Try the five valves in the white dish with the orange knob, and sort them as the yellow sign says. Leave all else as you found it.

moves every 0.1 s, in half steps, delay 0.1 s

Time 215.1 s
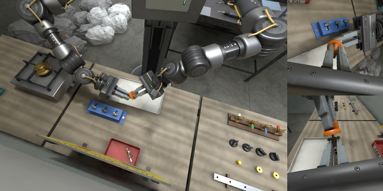C564 R491653316589534471477479405010e395598383 L496646316432573492440450563010e602578336

L502502500548444500500
L500502500544448500500
L500502500530464500500
L500502500516478500500
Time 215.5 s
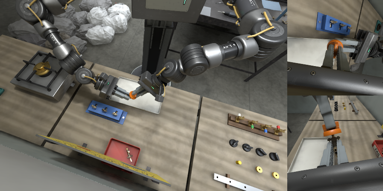C564 R491653316590534471477479405010e395598382 L496646316434575491426437523010e602581336

L500502500512486500500
L500502500512486500500
R500498500 L500500500512486500500
L500502502514482500500
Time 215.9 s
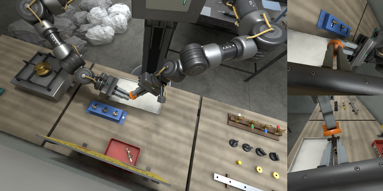C564 R491653316589534471477479405010e395598382 L496646316435575491424436511010e601582336

L500502500524472500500
L502502500532462500500
L502502500536458500500
L502502502532462500500
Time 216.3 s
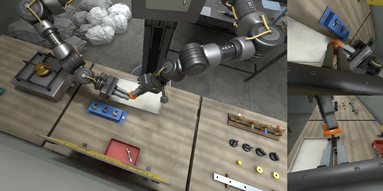C564 R491653316589534471477479405010e395598382 L496646316436577491426436480010e600584336

L500502500524472500500
L500502500518480500500
L500502500516482500500
R500500500500500500500 L500500500496504500500
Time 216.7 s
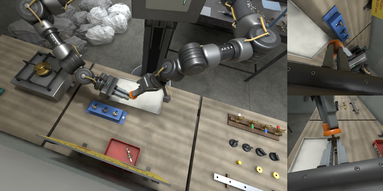C564 R491653316590534472478480405011e395598382 L496646316437577492431440460010e600586337

hold
hold
hold
hold
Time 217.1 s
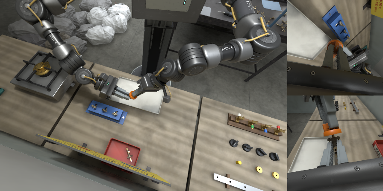C564 R491653316590534472478479405010e395598382 L496646316437577492429438466010e600585336

L500498500476528500500
L500498500450558500500
L500498502436574500500
L500498502436574498500
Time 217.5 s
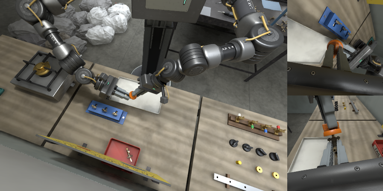C564 R491653316589534471477479405010e395598382 L496646316434575491425435508010e602583336

L500498502436574498500
L500498502436574500500e506472500
L500498500436574500500
L500498502434576498500
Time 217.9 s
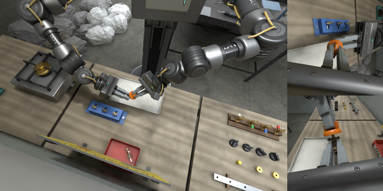C564 R491653316589534471477479405010e395598382 L496646316431572493445454570010e603578336

L500498502434574498500
L498498502434574500500
L500498502436574500500
L500498502438572500500
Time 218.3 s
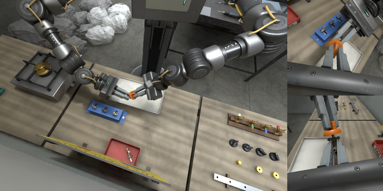C564 R491653316590534471477479405010e395598382 L496646317429570498491494599010e602573336

L500498502442566500500
L500498502450558500500
L500498502462544500500
L500500500472532500500
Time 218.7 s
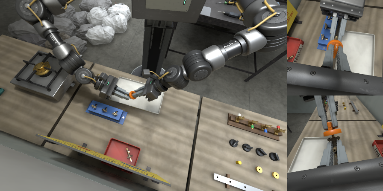C564 R491653316590534471477479405010e395598382 L496645317429570502531528591010e599569337

L500500500484518500500
hold
L502498502504496500500
L502498502510488500500
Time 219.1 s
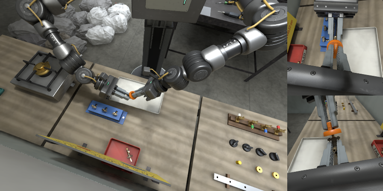C564 R491653316589534470477479405010e395598383 L496646317429571503536532588010e598568337

L506492500508490500500
L512486500
L516480500
L520476500e520474504
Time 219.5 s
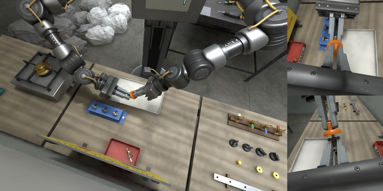C564 R492652316590533472478479405010e395598382 L497644317429571502532529590010e600567337

L524472500e524474504
L522476500
L522476500
L524474500
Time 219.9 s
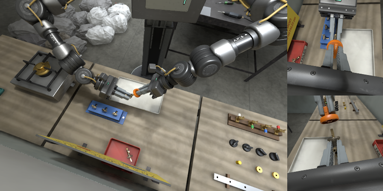C564 R491653316590534472478479405010e395598382 L502639317429570502532529590010e605563338

L526470500
L530466500
L532462500
L534460502
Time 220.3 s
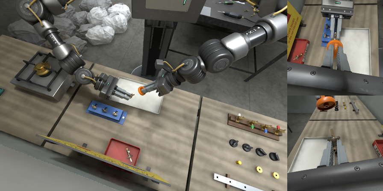C564 R491653316590534472478479405010e395598382 L508632317429570502532529590010e611558339

L530464502
L524472500
L514486500
hold
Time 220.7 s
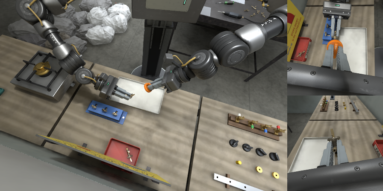C564 R491653316590534472478479405010e395598382 L513626317429570502532530590010e616554341

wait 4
L500500502
hold
hold
hold
